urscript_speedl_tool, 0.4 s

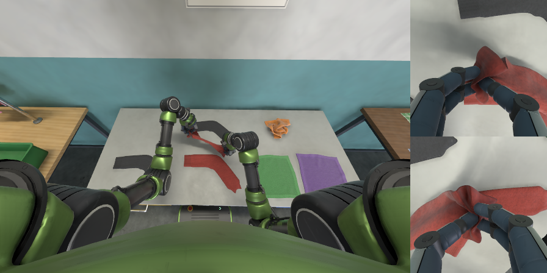R 121 703 313, 0 100 1, 56 1 -83, 0, tips 0 -9 144, 12 3 146, -12 3 146. L -92 703 439, 0 100 0, 100 0 -7, 0, tips 0 6 145, 12 -7 146, -12 -7 146. Base. Head 0 60. Camera 1651, 0 87 50, 100 0 0

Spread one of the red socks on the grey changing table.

speedl(in_tool([0.018, 0.081, 0.006, -0.01, 0.01, -0.02]), a=5) # right
rq_move(255) # right
set_thumb([0.000, 0.000, 0.000]) # right
set_index([0.000, 0.000, 0.000]) # right
set_middle([0.000, 0.000, 0.000]) # right
speedl(in_tool([-0.061, 0.058, 0.007, 0.00, 0.00, -0.03]), a=5) # left
rq_move(255) # left
set_thumb([0.000, 0.000, 0.000]) # left
set_index([0.000, 0.000, 0.000]) # left
set_middle([0.000, 0.000, 0.000]) # left
set_base([0.000, 0.000, 0.000])
set_head([0.00, 0.00])
